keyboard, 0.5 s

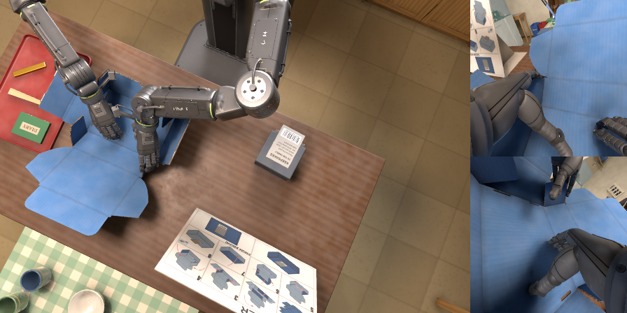R -385 1035 249, 1 100 -3, 33 -3 -94, 81, tips 13 -9 102, 18 89 104, 3 90 105, -10 90 102, -23 88 86. L -292 980 152, -45 89 -1, -21 -10 97, 81, tips 13 31 89, 19 -111 89, 3 -111 91, -11 -111 88, -26 -105 71. Base. Camera 1047, 1 99 13, 100 -1 0

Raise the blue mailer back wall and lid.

R> x9 middle 0 -1 1 L> d16 r8 w35 e2 index 0 1 1
